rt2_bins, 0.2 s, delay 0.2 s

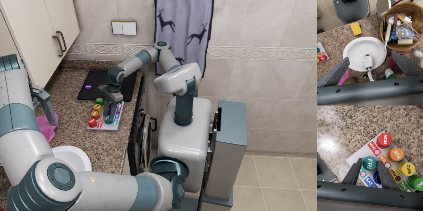R 491 -260 930, 21 27 -94, 80 -61 0, 48. L 476 217 1300, 0 0 -100, 0 100 0, 128. Base. Camera -9 654 1918, 17 -72 -67, -98 -22 -1

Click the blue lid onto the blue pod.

0 135 93 134 128 128 128 160 128 128 128 128 128 128 0 128 128 128
